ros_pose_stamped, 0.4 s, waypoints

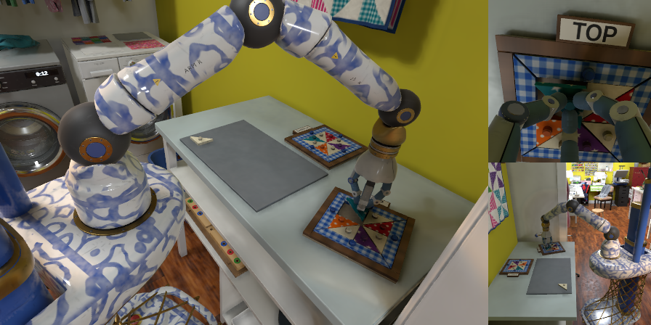R 440 -418 47, 0 1 -100, -44 -90 0, 9, tips 0 -12 147, 11 6 147, -11 6 146. Base. Camera -168 -445 520, 70 43 -57, 55 -83 4
pose: {position: {x: 0.4403, y: -0.4181, z: 0.0471}, orientation: {x: -0.975, y: 0.223, z: 0.001, w: 0.002}}
gripper: {position: 0.0092}
thumb: {thumb_x: 0.0000, thumb_y: -0.0121, thumb_z: 0.1470}
index: {index_x: 0.0115, index_y: 0.0065, index_z: 0.1468}
middle: {middle_x: -0.0108, middle_y: 0.0063, middle_z: 0.1463}
base: {forward: 0.0000, left: 0.0000, turn_left: 0.000}

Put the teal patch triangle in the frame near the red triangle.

pose: {position: {x: 0.4410, y: -0.4188, z: 0.0346}, orientation: {x: -0.975, y: 0.224, z: 0.001, w: 0.002}}
gripper: {position: 0.0000}
thumb: {thumb_x: 0.0000, thumb_y: -0.0056, thumb_z: 0.1435}
index: {index_x: 0.0034, index_y: 0.0015, index_z: 0.1428}
middle: {middle_x: -0.0058, middle_y: 0.0023, middle_z: 0.1443}
